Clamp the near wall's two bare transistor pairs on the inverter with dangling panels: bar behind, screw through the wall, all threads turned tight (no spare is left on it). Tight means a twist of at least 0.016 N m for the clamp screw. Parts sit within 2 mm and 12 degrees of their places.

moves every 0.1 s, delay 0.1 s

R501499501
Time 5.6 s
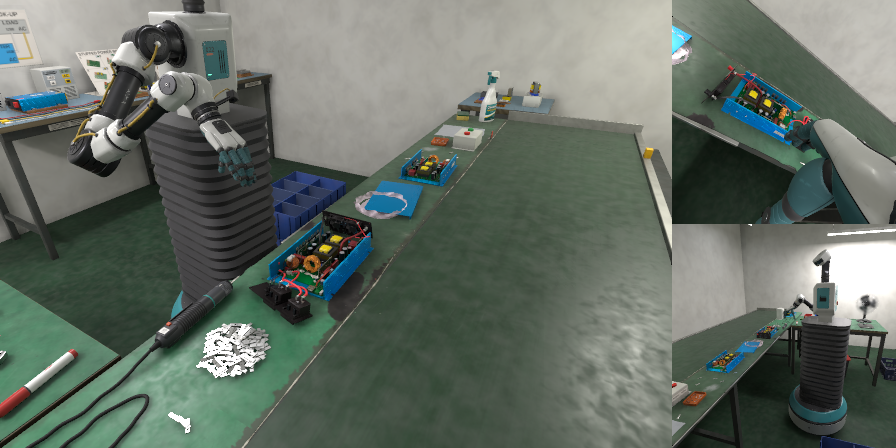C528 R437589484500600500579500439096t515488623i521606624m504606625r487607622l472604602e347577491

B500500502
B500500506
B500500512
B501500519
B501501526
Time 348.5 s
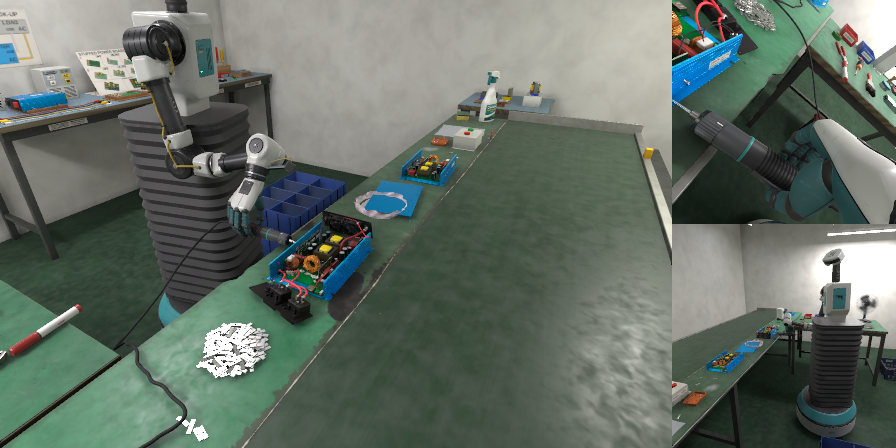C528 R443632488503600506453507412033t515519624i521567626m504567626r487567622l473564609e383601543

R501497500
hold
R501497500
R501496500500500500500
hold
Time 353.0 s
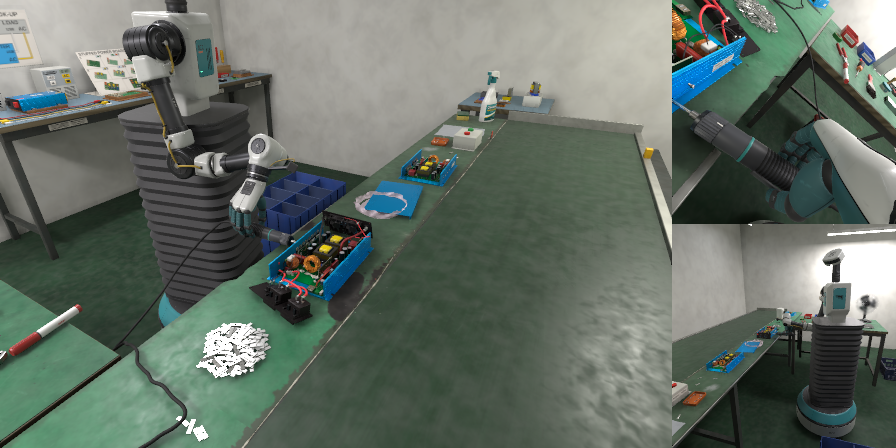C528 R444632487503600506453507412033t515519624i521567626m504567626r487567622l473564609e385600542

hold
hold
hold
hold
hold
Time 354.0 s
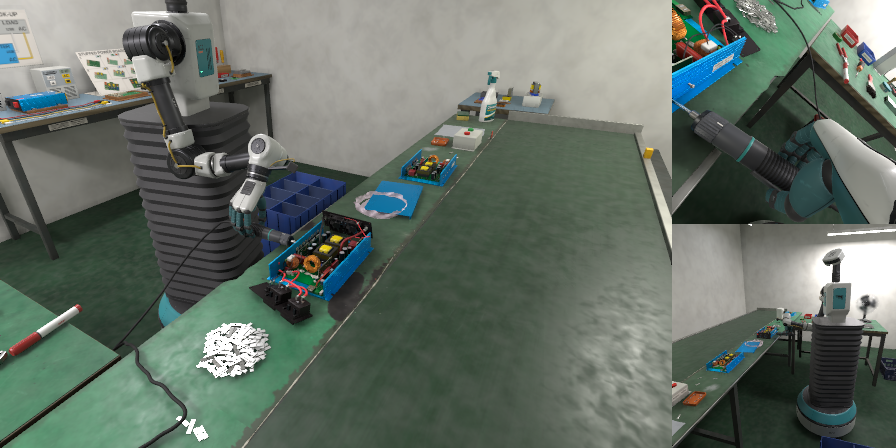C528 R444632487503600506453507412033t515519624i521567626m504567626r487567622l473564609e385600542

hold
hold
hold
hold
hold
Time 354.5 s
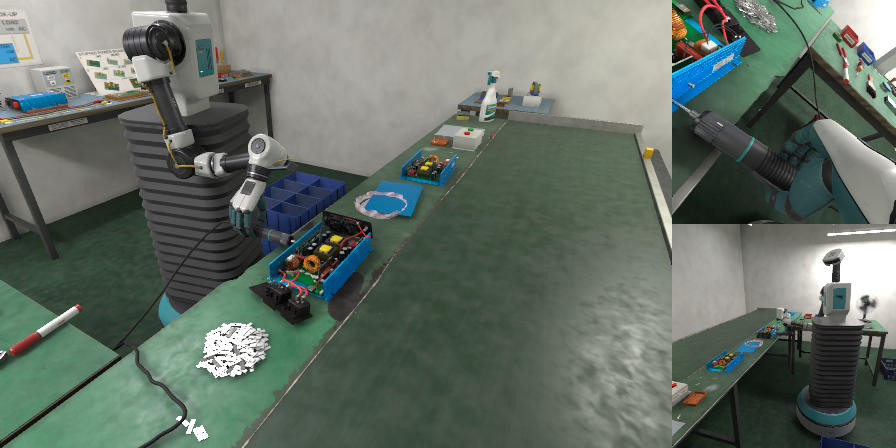C528 R444632487503600506453507412033t515519624i521567626m504567626r487567622l473564609e385600542

hold
hold
hold
hold
hold
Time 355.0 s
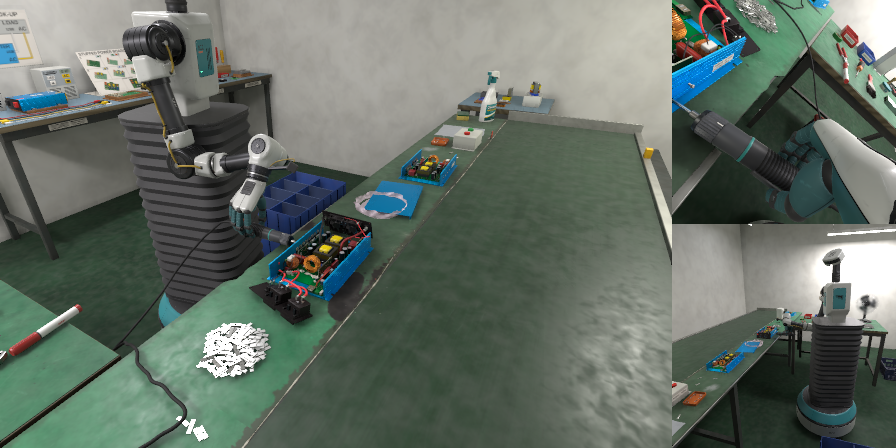C528 R444632487503600506453507412033t515519624i521567626m504567626r487567622l473564609e385600542

hold
hold
hold
hold
hold
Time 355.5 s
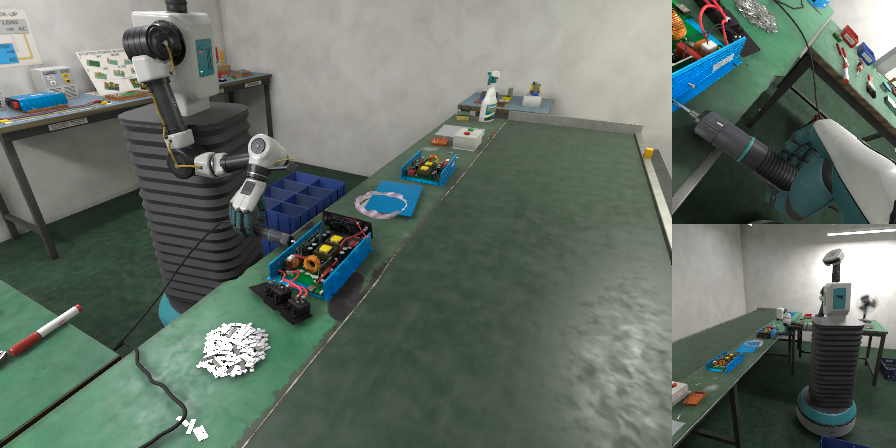C528 R444632487503600506453507412033t515519624i521567626m504567626r487567622l473564609e385600542

hold
hold
hold
hold
hold
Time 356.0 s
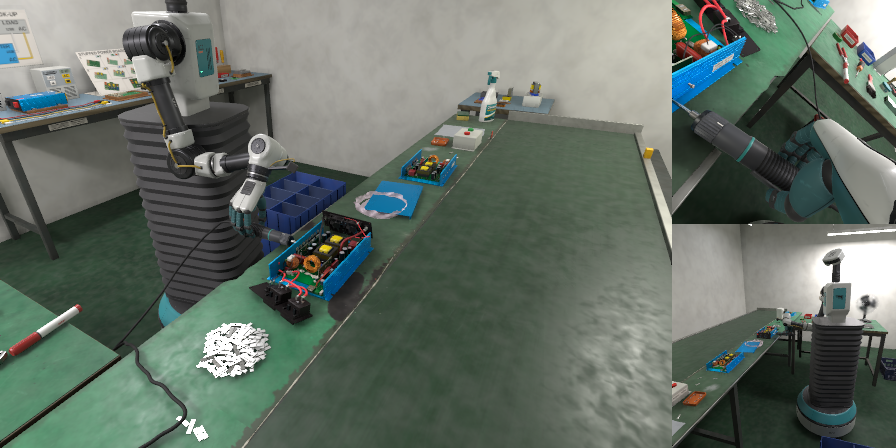C528 R444632487503600506453507412033t515519624i521567626m504567626r487567622l473564609e385600542

hold
hold
hold
hold
hold
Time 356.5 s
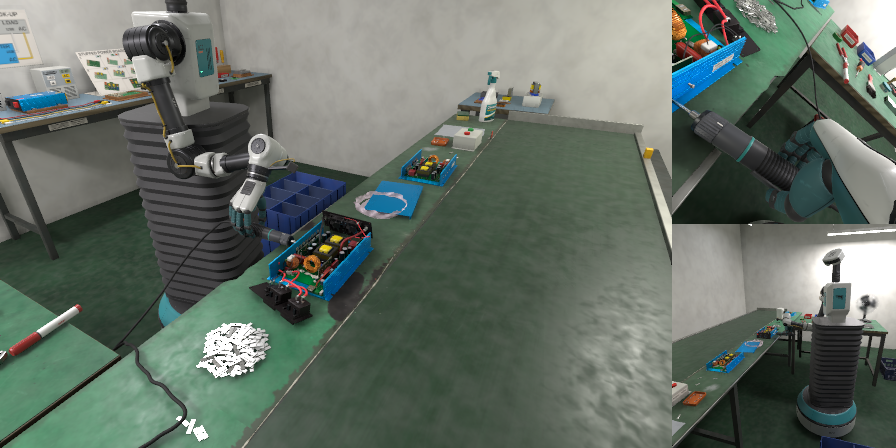C528 R444632487503600506453507412033t515519624i521567626m504567626r487567622l473564609e385600542

hold
hold
Rt502530492r501494498l500497499
hold
hold
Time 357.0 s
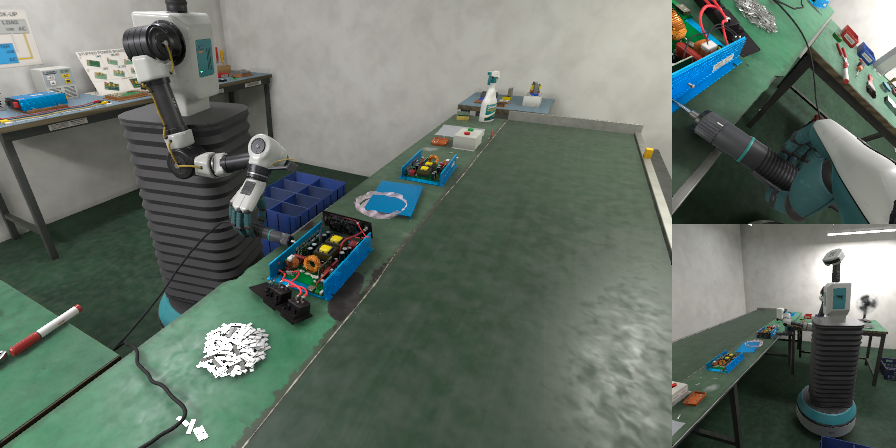C528 R444632487503600506453507412033t515519624i521567626m504567626r488567622l472564609e385600542

hold
hold
hold
hold
hold
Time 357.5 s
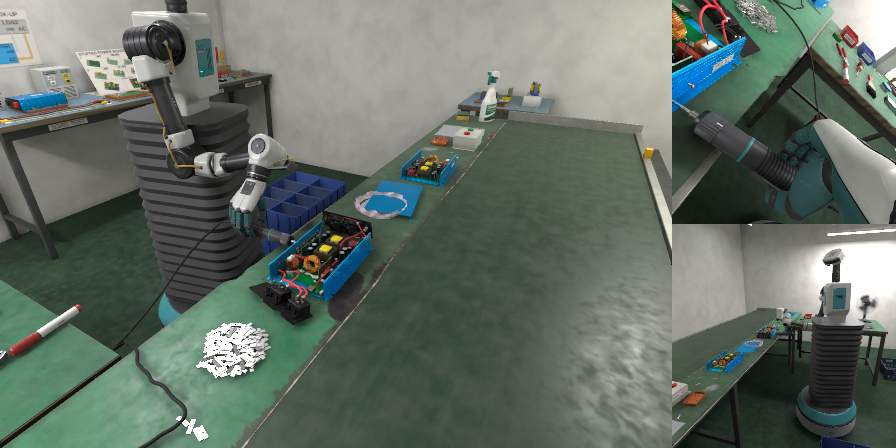C528 R444632487503600506453506412033t515518624i521566626m504567626r488567621l472563609e385600542

hold
hold
hold
hold
hold
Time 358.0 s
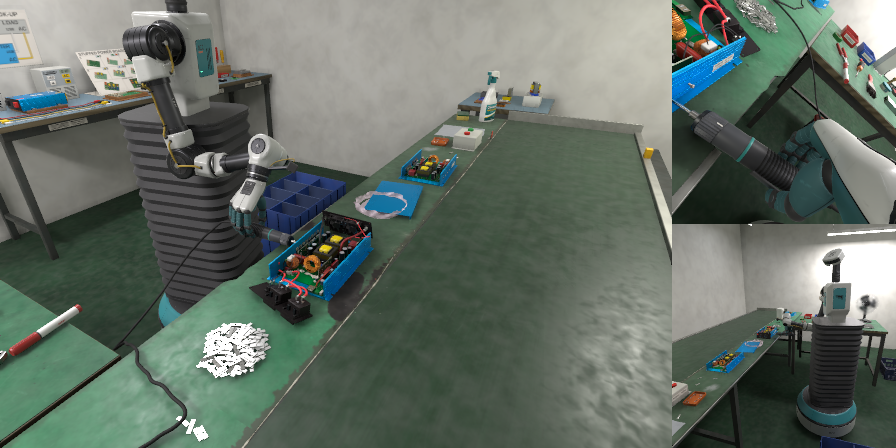C528 R444632487503600506453507412033t515518624i521566626m504567626r488567621l472563609e385600542

hold
hold
hold
hold
hold
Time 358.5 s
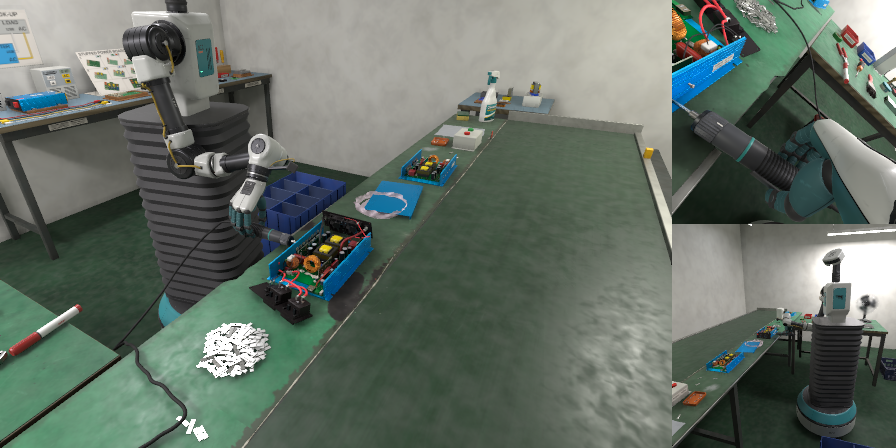C528 R444632487503600506453507412033t515518624i521566626m504567626r488567621l472563609e385600542

hold
Rt501531491r500495498l501498500
hold
hold
hold
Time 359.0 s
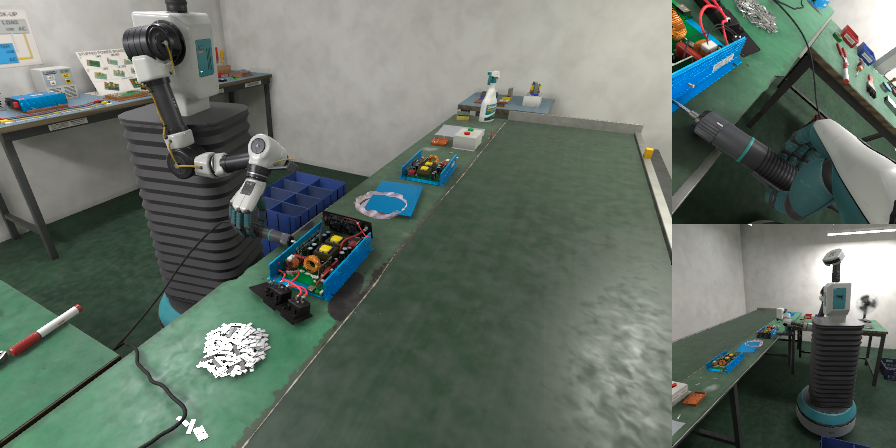C528 R444632487503600506453507412033t515518624i521566626m504567626r488567621l473563609e385600542

hold
hold
hold
hold
hold
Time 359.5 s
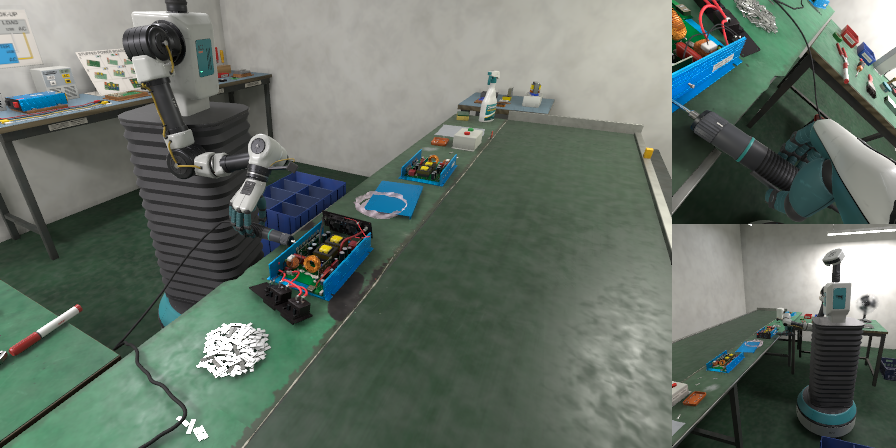C528 R444632487503600506453507412033t515518624i521566626m504567626r488567621l473563609e385600542

hold
hold
R499497502
R497497502r500496499
R495497502
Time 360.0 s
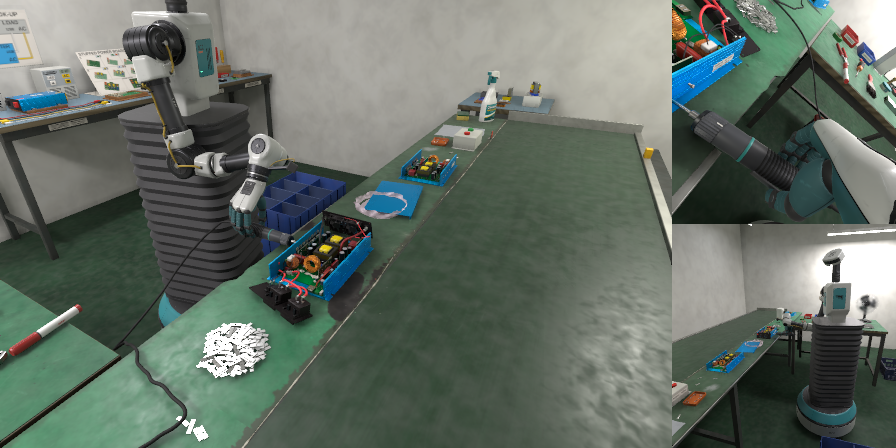C528 R444632487503600506453507412033t515518624i521566626m504567626r488567621l473563609e385600543

R493497501
R492497498
R491497495
R492497491
R493497490
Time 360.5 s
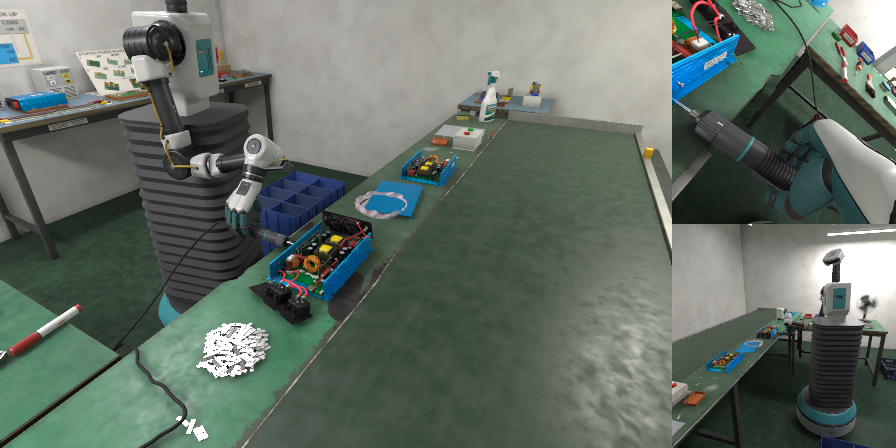C528 R441632486503600506453507412033t515519624i521566626m504567626r487567621l473563609e381601541

R495497491
R496497494
R499496496
hold
R501497500
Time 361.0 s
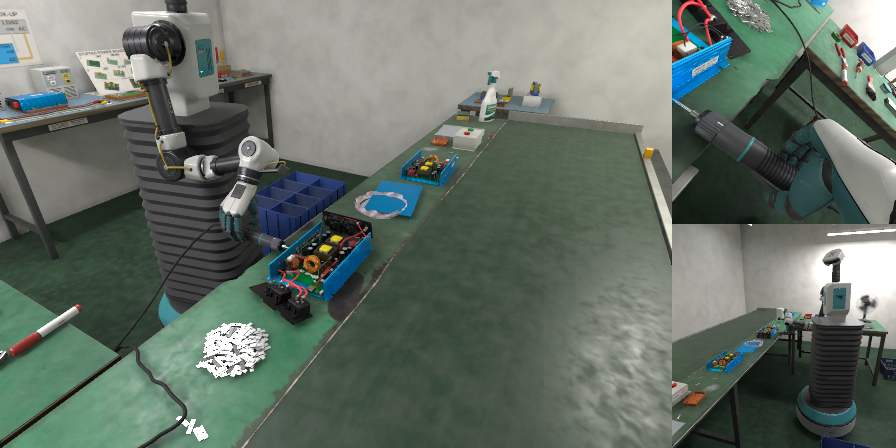C528 R439632482503600506453507412033t516519624i521566626m504567626r487567621l473563609e379601537

hold
hold
hold
hold
Rt500530491r501496499
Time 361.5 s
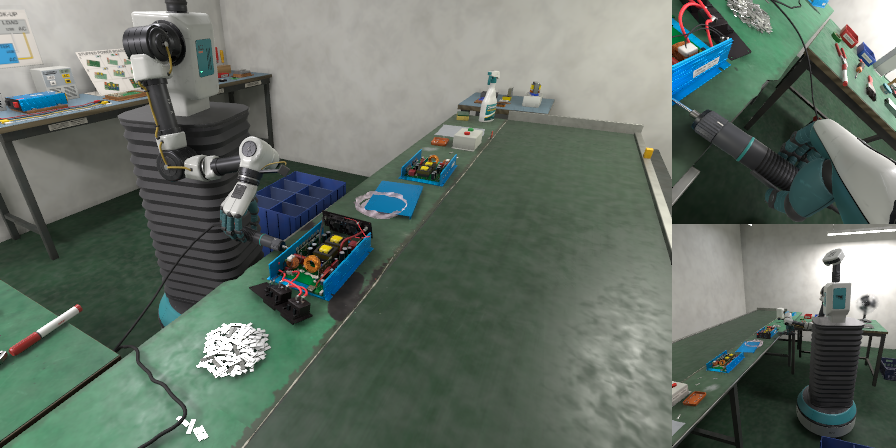C528 R439632482503600506453507412033t516519624i521566626m504567626r487567621l473563609e379600536

hold
hold
hold
hold
hold
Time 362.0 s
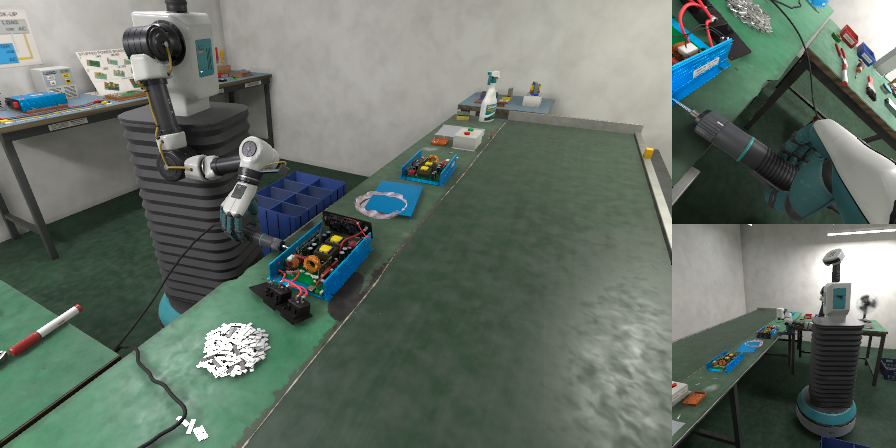C528 R439632482503600506453507412033t515519624i521566626m504567626r488567621l473563609e379600536

hold
hold
hold
hold
hold
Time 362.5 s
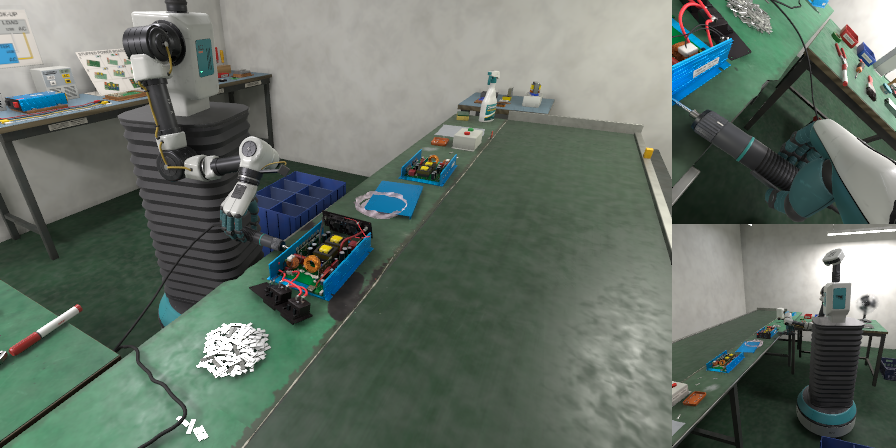C528 R439632482503600506453507412033t515519624i521566626m504567626r488567621l473563609e379600536

hold
hold
hold
hold
hold
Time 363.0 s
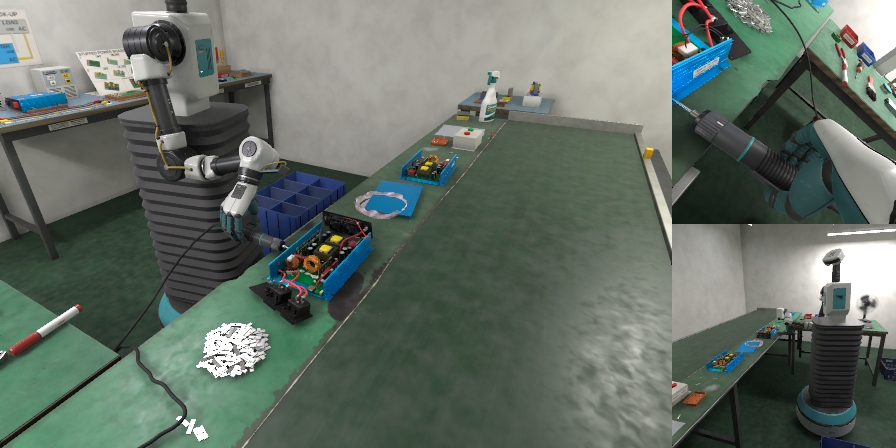C528 R439632482503600506453507412033t515519624i521566626m504567626r488567621l473563609e379600536

hold
hold
hold
hold
hold
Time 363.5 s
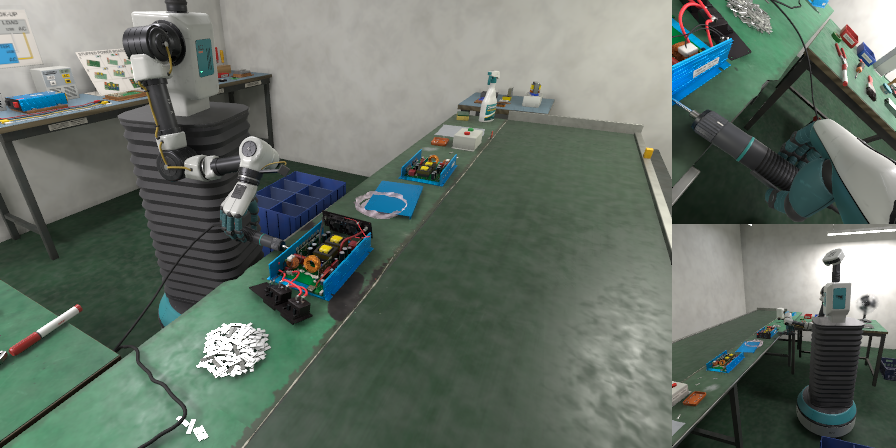C528 R439632482503600506453507412033t515519624i521566626m504567626r488567621l473563609e379600536

hold
hold
hold
hold
hold
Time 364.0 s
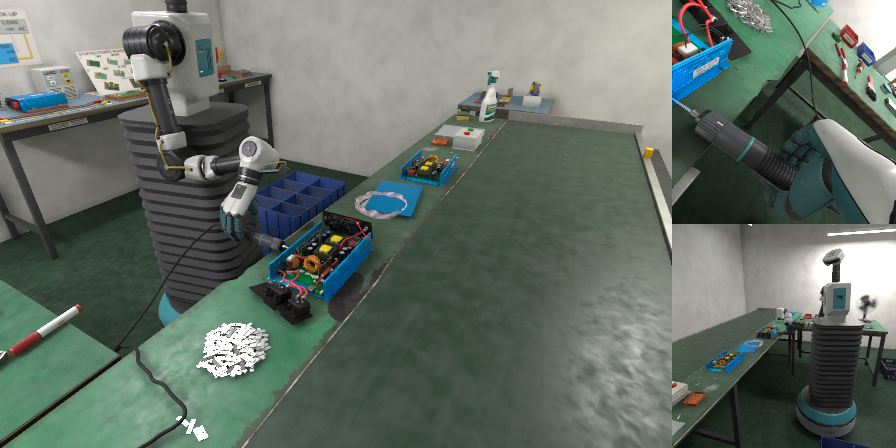C528 R439632482503600506453507412033t515519624i521566626m504567626r488567621l473563609e379600536

Rt499530491i499485495
hold
hold
hold
hold
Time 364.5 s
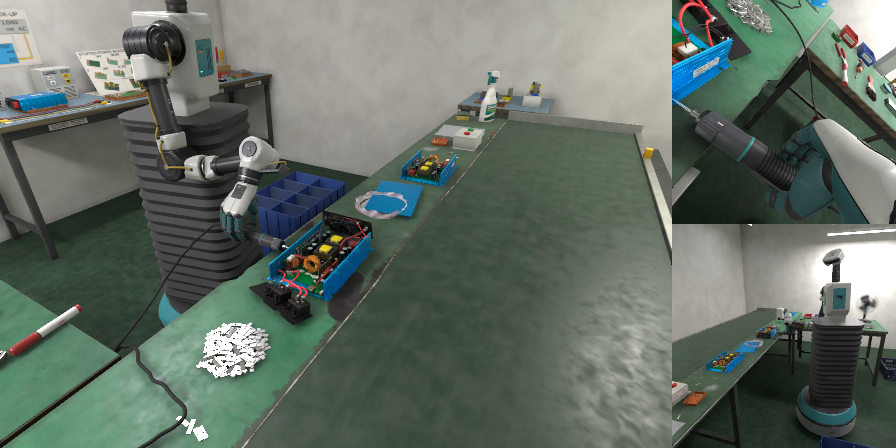C528 R439632482503600506453507412033t515519624i520566626m504567626r488567621l473563609e379600536

hold
hold
hold
hold
hold
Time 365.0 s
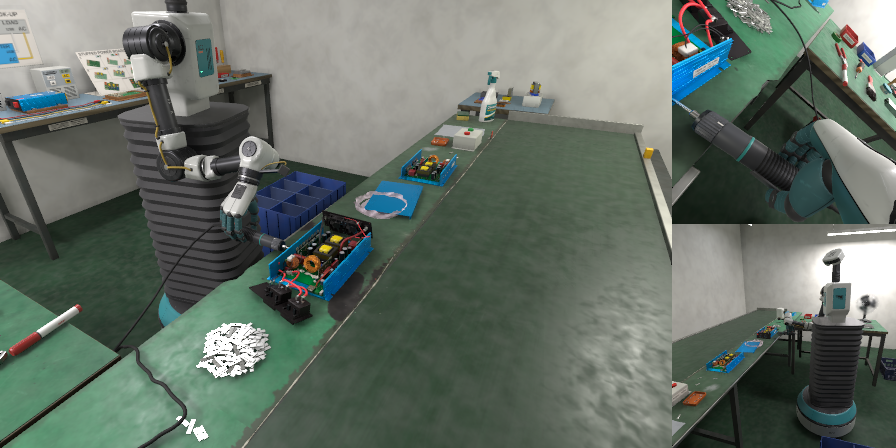C528 R439632482503600506453507412033t515519624i520566626m504567626r488567621l473563609e379600536

hold
hold
hold
hold
hold
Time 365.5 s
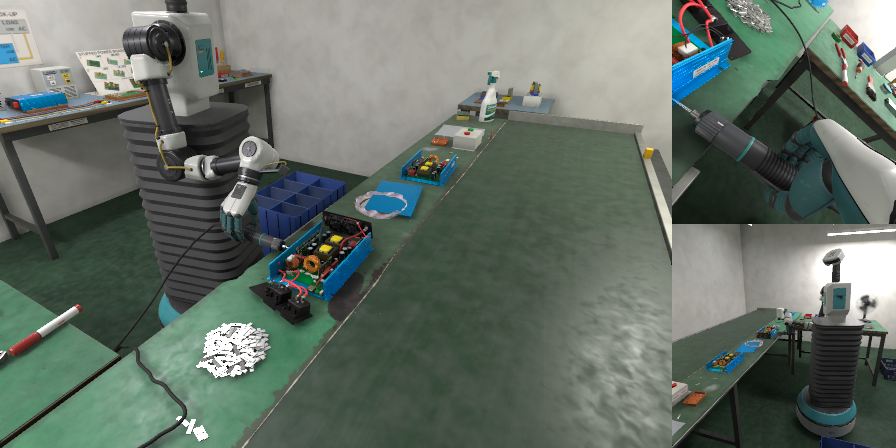C528 R439632482503600506453507412033t515519624i520566626m504567626r488567621l473563609e379600536

hold
hold
hold
hold
hold
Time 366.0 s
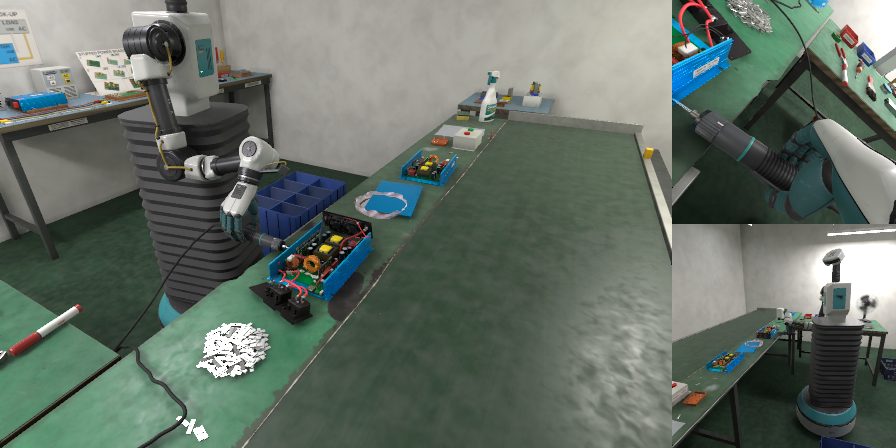C528 R439632482503600506453507412033t515519624i520566626m504567626r488567621l473563609e379600536

hold
hold
hold
hold
hold
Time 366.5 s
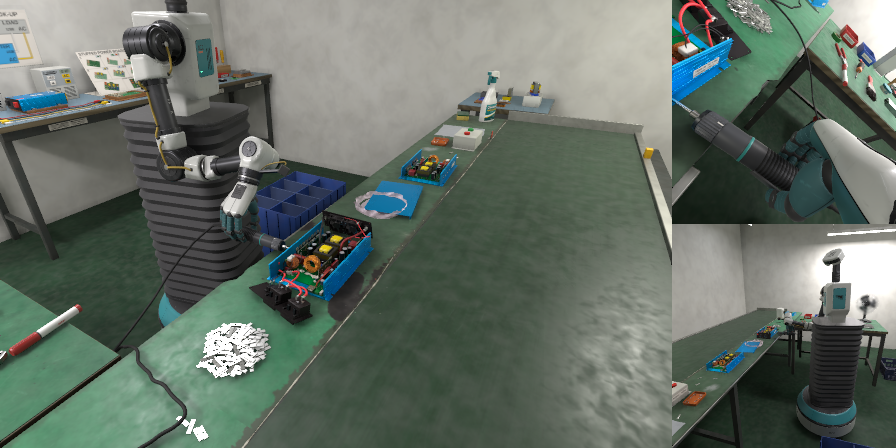C528 R439632482503600506453507412033t515519624i520566626m504567626r488567621l473563609e379600536

hold
R500496501
R500496502
hold
hold
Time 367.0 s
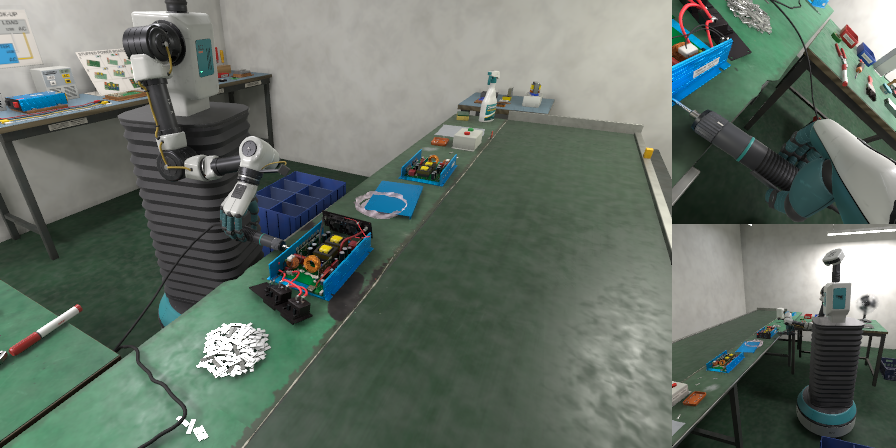C528 R439632482503600506453507412033t515519624i520566626m504567626r488567621l473563609e380600537

R500497501
R501497500
hold
R501496500r500497499l499498499
R501496500
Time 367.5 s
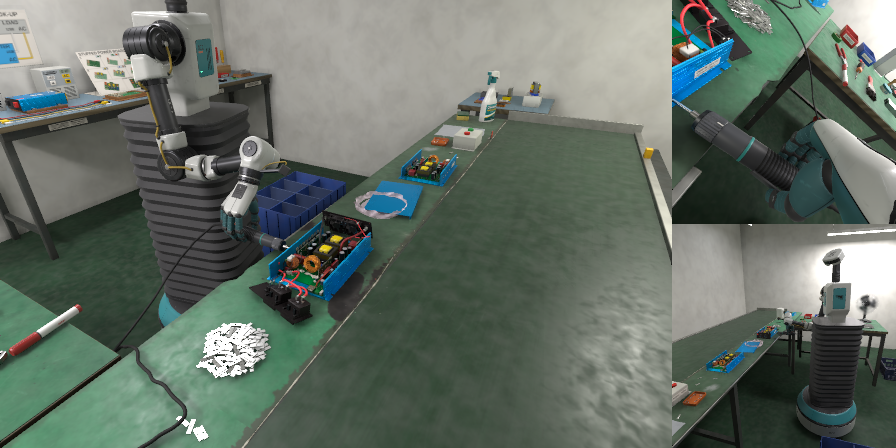C528 R440632482503600506453507412033t515519624i520566626m504567626r488567621l473563609e380600537

hold
hold
hold
hold
hold
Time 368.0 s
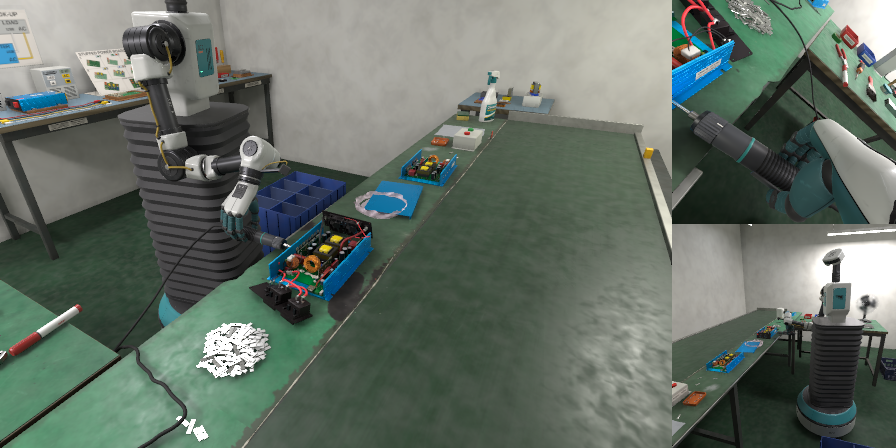C528 R440631482503600506453507412033t514518624i520566625m504567626r488567621l472564609e380600536

hold
hold
hold
hold
hold
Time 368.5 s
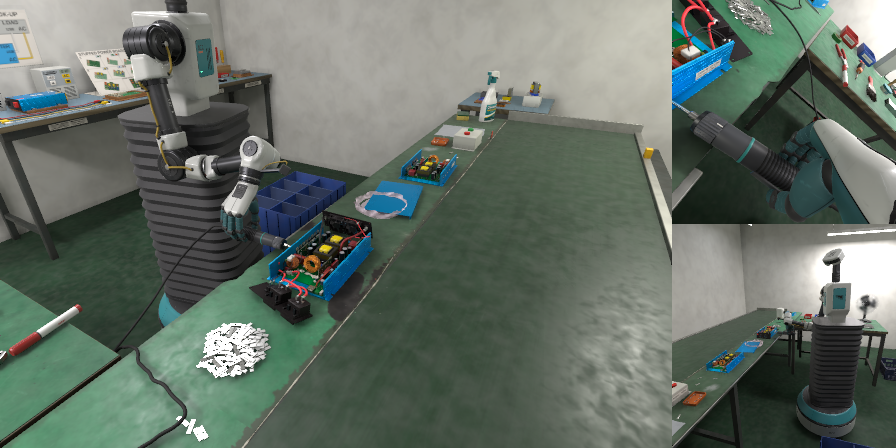C528 R440631482503600506453507412033t514518624i520566625m504567626r488567621l472564609e380600536

Ri501486496l501497500
hold
hold
hold
hold
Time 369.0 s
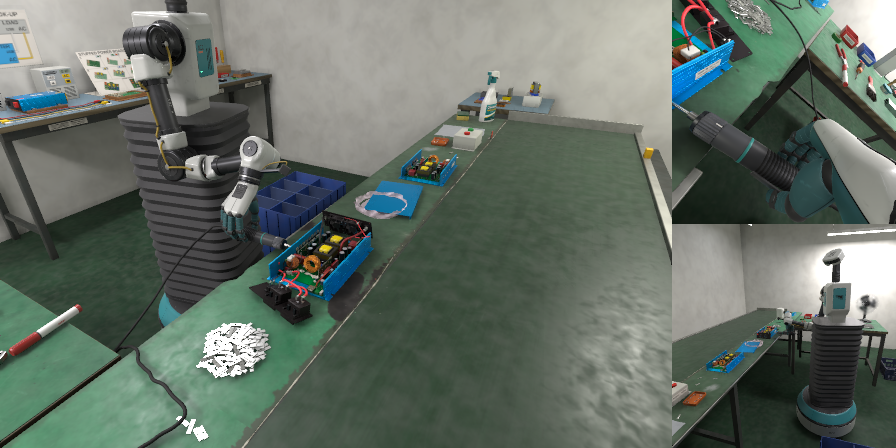C528 R440631482503600506453507412033t514518624i522566626m504567626r488567621l472564609e380600536

hold
hold
hold
hold
Rt501531492
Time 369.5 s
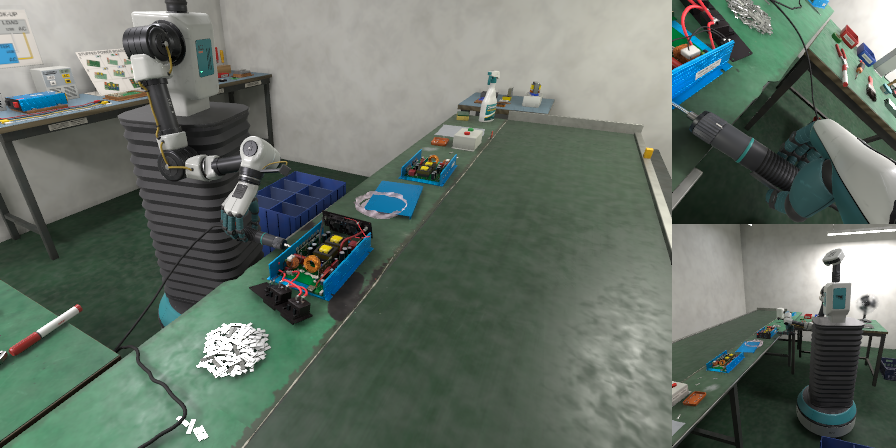C528 R440631482503600506453507412033t514518624i522566626m505567626r488567621l473564609e380600536

R499497502
R498497502
R497497503
R497497502
R498497502
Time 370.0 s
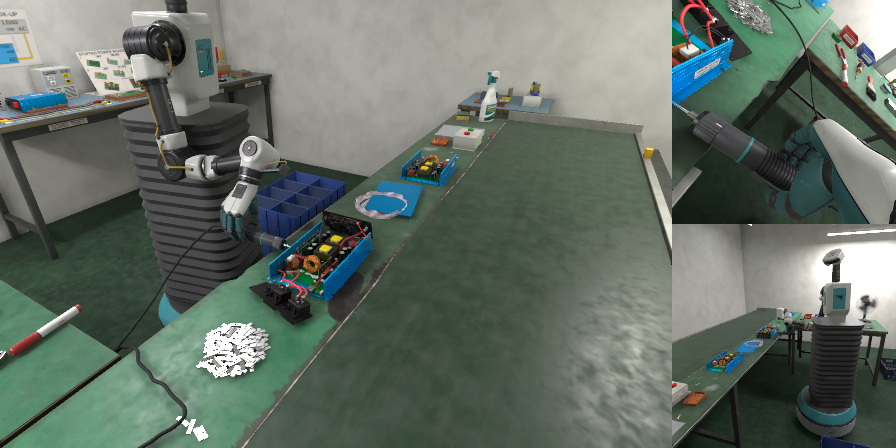C528 R439631482503600506453507412033t515518625i522566626m505567626r488567621l473564609e380600537

hold
R500497501
hold
hold
hold
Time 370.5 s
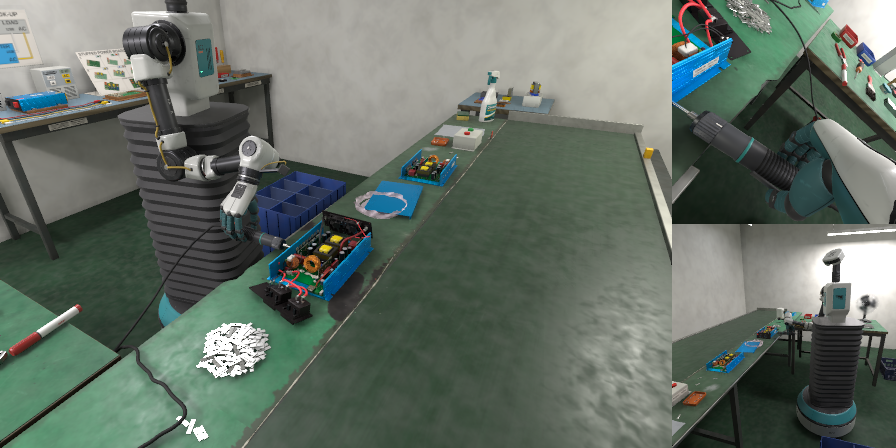C528 R439632482503600506453507412033t515518625i522566626m505567626r488567621l473564609e379600537

Rt502531491i498486496m500493498l501497499
hold
hold
hold
Rt500530491i500484495m500492497r500497500l500499500
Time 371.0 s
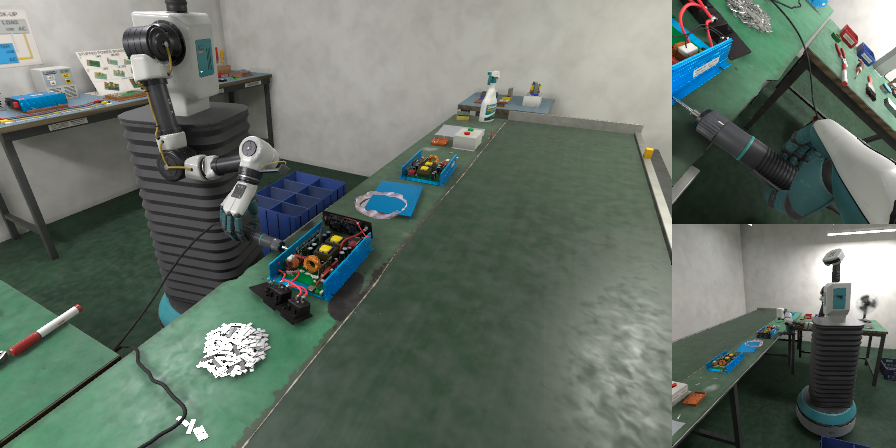C528 R439632482503600506453507412033t516519625i520567626m504567626r488567621l473563609e379600537

hold
hold
hold
Rr500496499
hold
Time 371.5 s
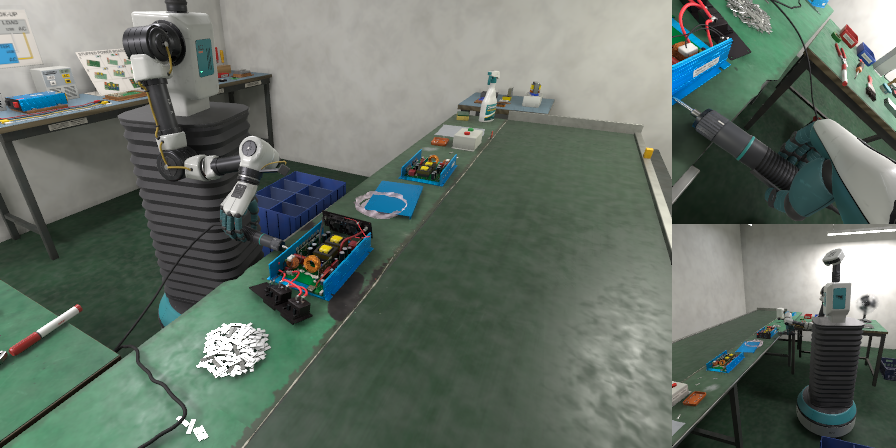C528 R439632482503600506453507412033t516519625i521567626m504567626r488567622l473563609e379600537

hold
hold
hold
hold
Rt499530491
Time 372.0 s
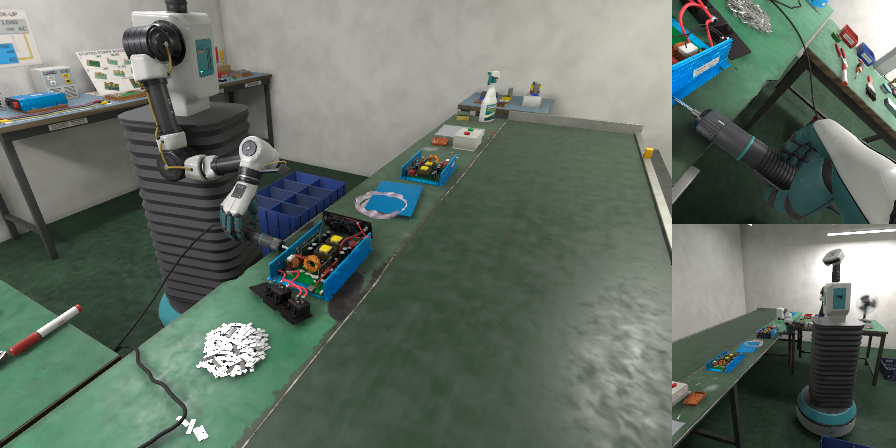C528 R439632482503600506453507412033t516519625i521567626m504567626r487567622l473563609e379600537

hold
hold
hold
hold
hold
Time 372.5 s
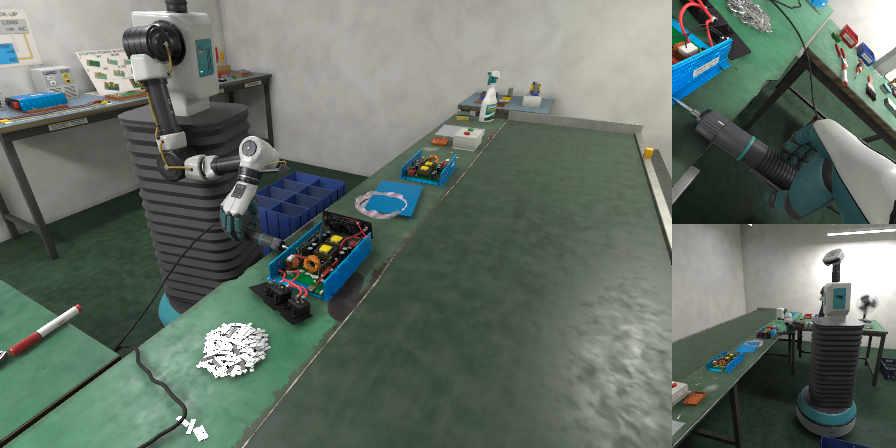C528 R439632482503600506453507412033t516519625i521567626m504567626r487567622l473563609e379600537

hold
hold
hold
hold
hold
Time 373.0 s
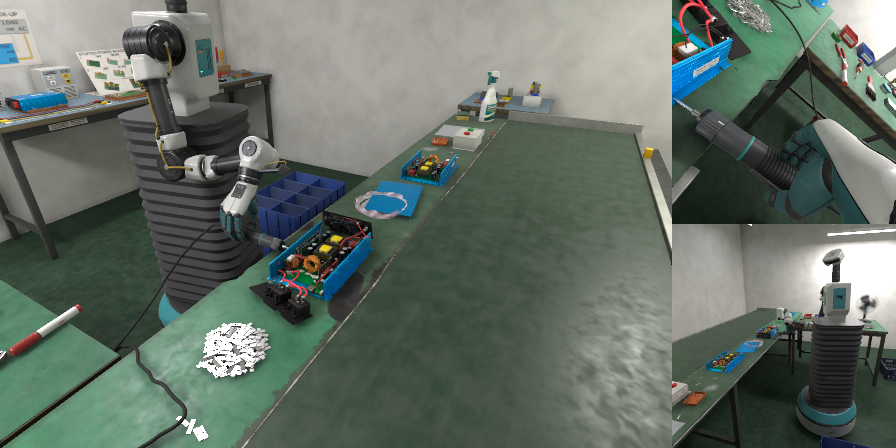C528 R439632482503600506453507412033t516519625i521567626m504567626r487567622l473563609e379600537

hold
hold
Rt498530491r501495499
hold
hold
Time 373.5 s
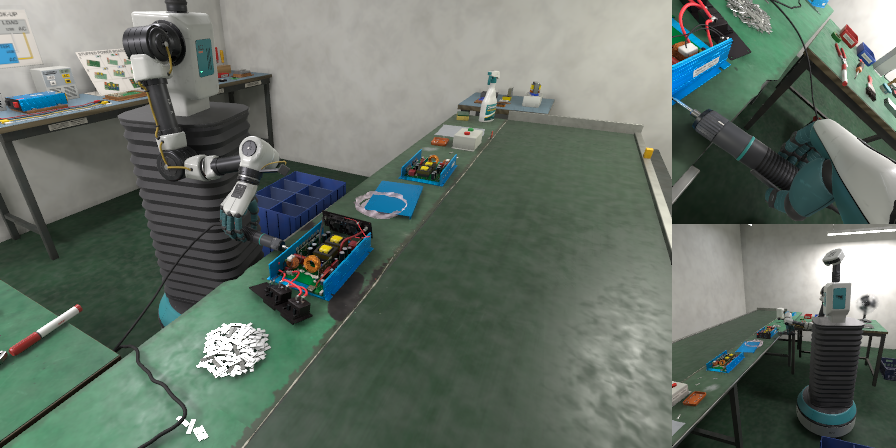C528 R439632482503600506453507412033t515519624i521567626m504567626r488567622l473564609e379600537

hold
hold
hold
hold
hold
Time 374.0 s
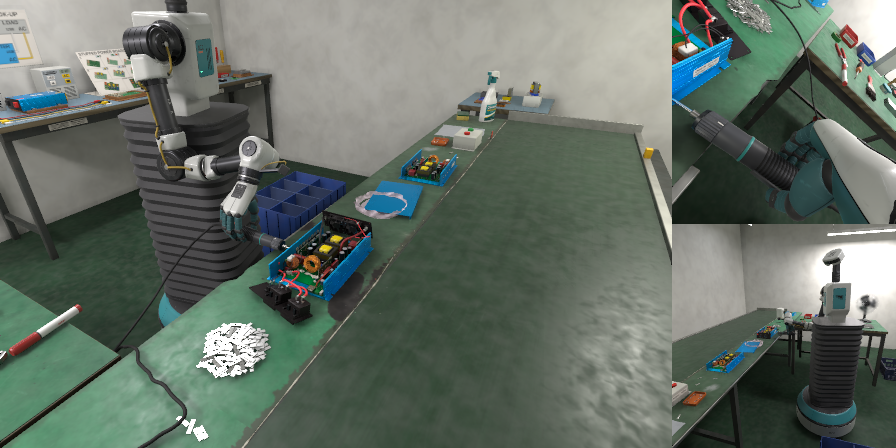C528 R439632482503600506453507412033t515519624i521567626m504567626r488567622l473564609e379600537

hold
hold
hold
hold
hold
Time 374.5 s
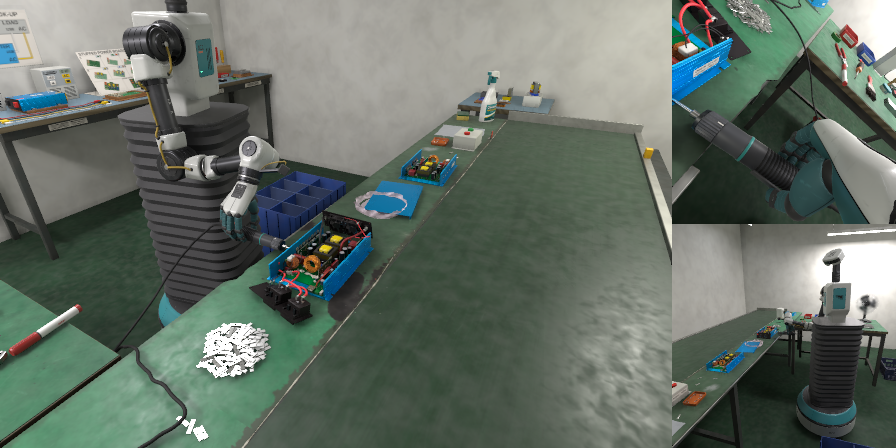C528 R439632482503600506453507412033t515519624i521567626m504567626r488567622l473564609e379600537

hold
hold
hold
hold
hold
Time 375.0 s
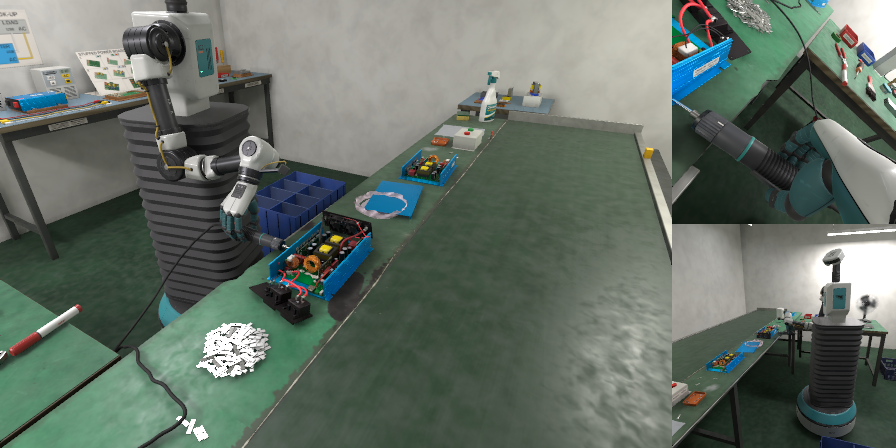C528 R439632482503600506453507412033t515519624i521567626m504567626r488567622l473564609e379600537

hold
hold
hold
hold
hold
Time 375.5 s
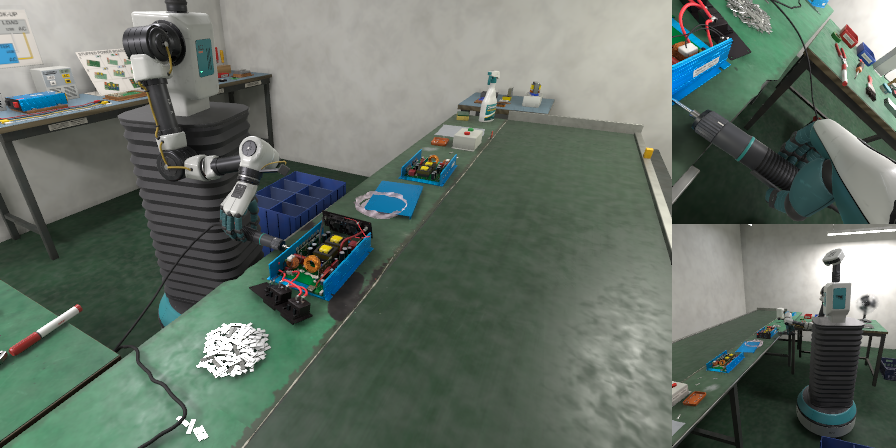C528 R439632482503600506453507412033t515519624i521567626m504567626r488567622l473564609e379600537

hold
hold
hold
hold
hold
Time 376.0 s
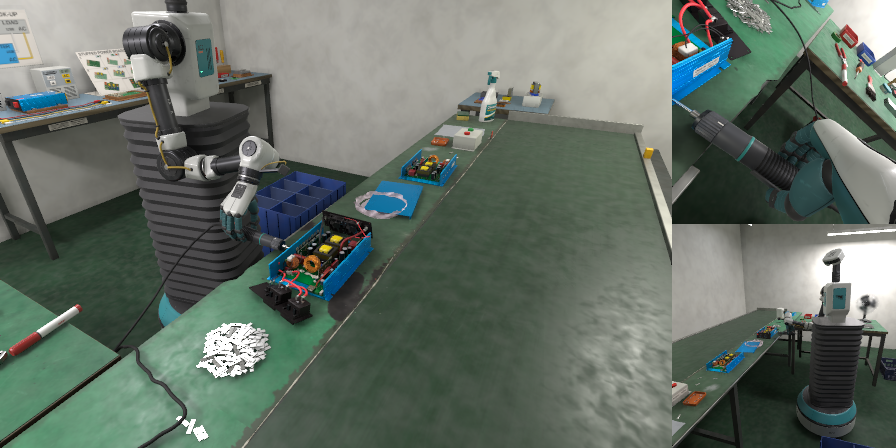C528 R439632482503600506453507412033t515519624i521567626m504567626r488567622l473564609e379600537

hold
hold
hold
hold
hold
